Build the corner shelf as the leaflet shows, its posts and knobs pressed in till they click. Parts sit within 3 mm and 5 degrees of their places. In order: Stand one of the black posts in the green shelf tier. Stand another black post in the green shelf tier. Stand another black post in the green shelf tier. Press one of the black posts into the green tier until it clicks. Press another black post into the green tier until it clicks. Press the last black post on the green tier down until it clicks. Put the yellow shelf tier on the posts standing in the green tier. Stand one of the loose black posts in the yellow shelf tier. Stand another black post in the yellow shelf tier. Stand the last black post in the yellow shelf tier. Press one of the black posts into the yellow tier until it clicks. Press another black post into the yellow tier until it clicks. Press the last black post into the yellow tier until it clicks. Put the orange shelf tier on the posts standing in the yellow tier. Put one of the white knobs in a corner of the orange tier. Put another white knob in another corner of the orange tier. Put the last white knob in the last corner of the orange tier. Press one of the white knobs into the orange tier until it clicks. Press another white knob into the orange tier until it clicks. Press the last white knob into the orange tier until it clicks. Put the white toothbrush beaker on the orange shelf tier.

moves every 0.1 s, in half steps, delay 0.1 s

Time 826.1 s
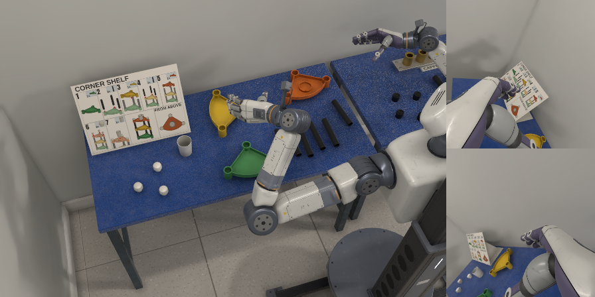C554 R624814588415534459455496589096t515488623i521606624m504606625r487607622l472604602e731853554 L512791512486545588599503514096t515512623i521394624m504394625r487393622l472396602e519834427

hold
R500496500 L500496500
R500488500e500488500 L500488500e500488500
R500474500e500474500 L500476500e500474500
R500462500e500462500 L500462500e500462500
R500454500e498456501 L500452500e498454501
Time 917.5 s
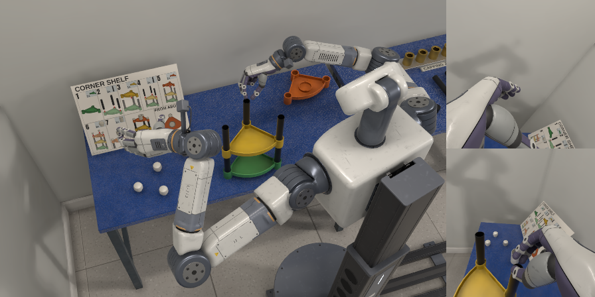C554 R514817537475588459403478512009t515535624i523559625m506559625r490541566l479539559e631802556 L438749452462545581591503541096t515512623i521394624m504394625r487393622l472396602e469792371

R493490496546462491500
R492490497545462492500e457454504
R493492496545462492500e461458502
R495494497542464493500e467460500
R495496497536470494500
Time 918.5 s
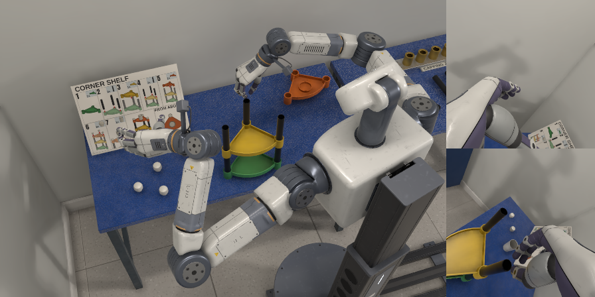C554 R513815538494599508410498457009t515534624i523559625m506559625r490541566l479539559e615786557 L438749452462545581591503541096t515512623i521394624m504394625r487393622l472396602e469793371

hold
R500502500
R500512500
R498522499
R498534499
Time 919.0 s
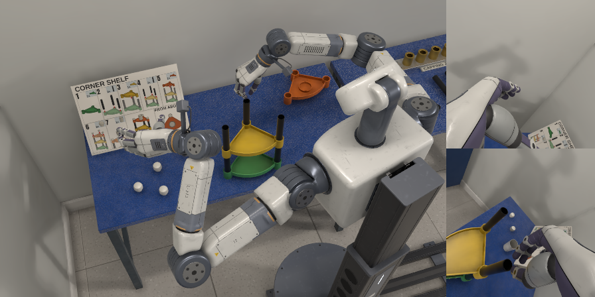C554 R513816538494599508410498456009t515534624i523559625m506559625r490541566l479539559e615786557 L438749452462545581591503541096t515512623i521394624m504394625r487393622l472396602e469793371

R500540500
R502540504
R503536507
R503532507
R504538509i501501501
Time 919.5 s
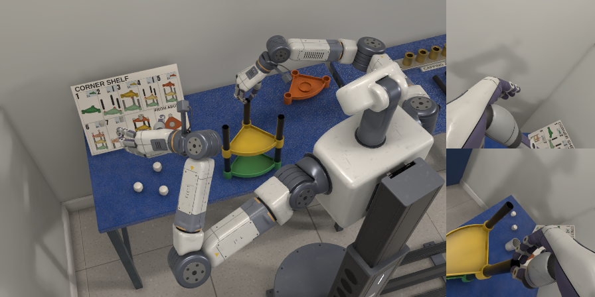C554 R513823538492599508410496456008t515535624i523558625m506558625r490541566l479539559e616791557 L439749451462544581591503541096t515512623i521394624m504394625r487393622l472396602e469792371

hold
Rm500502501
Ri501502501
hold
Ri501503501
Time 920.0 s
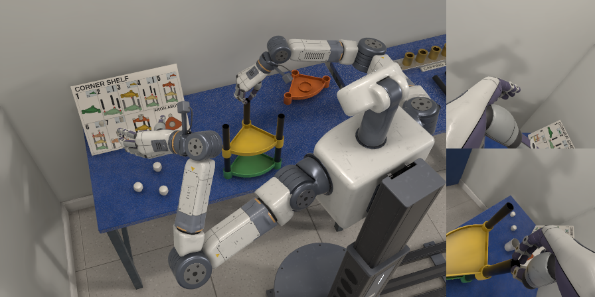C554 R513823538491599508410496456008t515535624i524558625m506558625r490541566l479539559e617792557 L439749451462544581591503541096t515512623i521394624m504394625r487393622l472396602e469793371

Rm500503501
Rt500500501
Rm500503502
R502536508t500495501i500507501m500507502
R500518504t501493501
